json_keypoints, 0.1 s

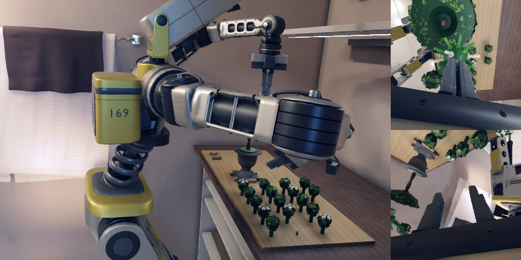R 335 -161 975, -14 79 -60, -70 -51 -50, 41. L 427 75 1122, 0 -1 -100, 88 -47 0, 4. Base. Camera -163 -886 1255, 33 91 -25, 94 -33 6
{"right": {"points": [352.8, -255.0, 1047.5, 357.0, -145.1, 990.4, 313.9, -176.4, 960.0]}, "left": {"points": [427.4, 76.0, 1242.2, 437.6, 69.7, 1122.2, 416.6, 81.0, 1122.2]}, "base": [0.0, 0.0, 0.000]}

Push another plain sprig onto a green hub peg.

{"right": {"points": [349.2, -269.9, 1033.0, 348.9, -168.2, 962.2, 303.0, -202.3, 940.1]}, "left": {"points": [427.4, 75.9, 1243.3, 435.6, 70.1, 1123.3, 418.6, 80.5, 1123.3]}, "base": [0.1, 0.0, 0.000]}
